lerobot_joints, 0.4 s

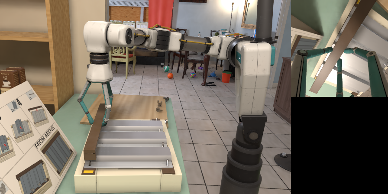R joints 102 -14 -84 70 93 -96 -110, 552 267 129, 0 0 -100, -97 -26 0, 34, tips 0 -29 199, 18 11 199, -18 11 198. Torso joints 259. Base. Camera 256 992 483, 18 -93 -32, -98 -21 4
{"j1.pos": 102.1, "j2.pos": -14.1, "j3.pos": -84.2, "j4.pos": 70.4, "j5.pos": 93.3, "j6.pos": -95.9, "j7.pos": -110.0, "grip.pos": 20, "thumb_x.pos": 0.0, "thumb_y.pos": -29.2, "thumb_z.pos": 199.3, "index_x.pos": 17.5, "index_y.pos": 10.8, "index_z.pos": 198.7, "middle_x.pos": -17.6, "middle_y.pos": 10.8, "middle_z.pos": 198.4, "t1.pos": 259.4, "forward.pos": 0.0, "left.pos": 0.0, "turn_left.pos": 0.0}

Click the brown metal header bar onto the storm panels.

{"j1.pos": 102.0, "j2.pos": -16.5, "j3.pos": -84.3, "j4.pos": 67.1, "j5.pos": 92.4, "j6.pos": -95.4, "j7.pos": -111.1, "grip.pos": 9, "thumb_x.pos": 0.0, "thumb_y.pos": -16.3, "thumb_z.pos": 196.8, "index_x.pos": 8.9, "index_y.pos": 4.5, "index_z.pos": 195.7, "middle_x.pos": -9.0, "middle_y.pos": 3.7, "middle_z.pos": 195.1, "t1.pos": 259.4, "forward.pos": -0.1, "left.pos": -0.1, "turn_left.pos": 0.0}
